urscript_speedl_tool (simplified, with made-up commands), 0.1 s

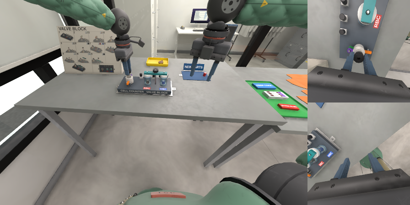R 188 206 373, 0 100 0, 82 0 -57, 56. L -139 262 521, 0 100 0, -14 0 -99, 28. Camera 1228, 0 69 72, 100 0 0

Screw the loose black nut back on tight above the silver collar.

right: speedl(in_tool([0.000, 0.000, 0.000, 0.00, 0.00, 0.00]), a=5)
right: rq_move(125)
left: speedl(in_tool([0.003, -0.002, 0.015, 0.00, 0.00, 0.00]), a=5)
left: rq_move(208)
